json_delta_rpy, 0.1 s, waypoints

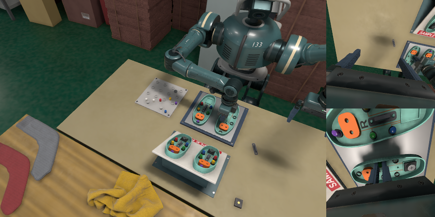R 394 55 34, 0 0 -100, -100 -3 0, 10. L 470 342 271, 0 -1 -100, 0 -100 1, 110. Base. Camera 1094 148 897, -54 -33 -77, -52 86 -1

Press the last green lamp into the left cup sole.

{"right": {"position": {"x": 0.0, "y": 0.0, "z": 0.2}, "rotation": {"roll": 0.1, "pitch": 0.4, "yaw": -0.4}, "grip": 0.14}, "left": {"position": {"x": 1.0, "y": 1.1, "z": -0.4}, "rotation": {"roll": 0.4, "pitch": -0.3, "yaw": 0.0}}, "base": {"forward": 0.1, "left": 0.1, "turn_left": 0.0}}
